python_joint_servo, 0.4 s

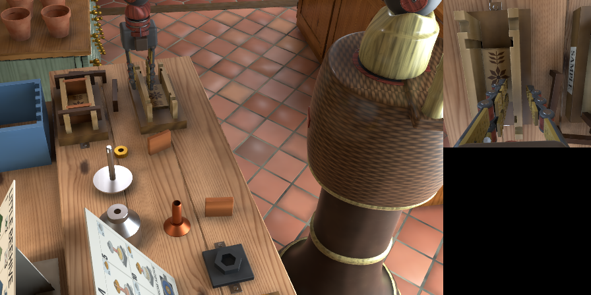R joints 9 39 32 73 -1 35 -120, 671 -98 80, 0 -1 -100, 93 38 0, 31. Torso joints 383. Base. Camera 362 1116 941, 4 -75 -66, -99 -10 5
arm.servo_j([0.150, 0.677, 0.562, 1.276, -0.013, 0.618, -2.096])
arm.gripper.move(0.031)
torso.move(0.383)
base.move(0.000, 0.000, 0.000)

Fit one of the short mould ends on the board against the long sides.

arm.servo_j([0.129, 0.540, 0.548, 1.361, -0.013, 0.685, -1.931])
